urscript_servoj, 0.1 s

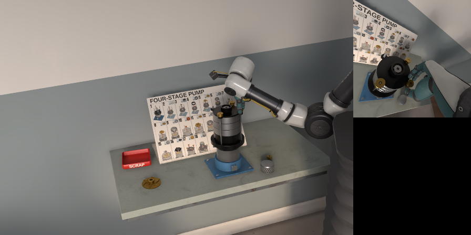R joints 24 5 95 -35 -111 69, 457 -365 283, 0 0 -100, 7 -100 0, 27, tips 15 25 125, 23 67 125, 6 68 125, -10 40 66, -21 39 60. Torso joints 446. Base. Camera 259 943 880, 30 -85 -43, -95 -29 -9
servoj([0.4249, 0.0893, 1.6603, -0.6098, -1.9303, 1.1986])
rq_move(182)
set_thumb([0.015, 0.025, 0.125])
set_index([0.023, 0.067, 0.125])
set_middle([0.006, 0.068, 0.125])
set_ring([-0.010, 0.040, 0.066])
set_little([-0.021, 0.039, 0.060])
set_torso([0.446])
set_base([0.000, 0.000, 0.0000])

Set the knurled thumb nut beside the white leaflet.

servoj([0.4287, 0.0898, 1.6561, -0.6105, -1.9350, 1.2050])
rq_move(211)
set_thumb([0.015, 0.031, 0.125])
set_index([0.023, 0.063, 0.125])
set_middle([0.006, 0.063, 0.125])
set_base([0.000, 0.000, -0.0001])
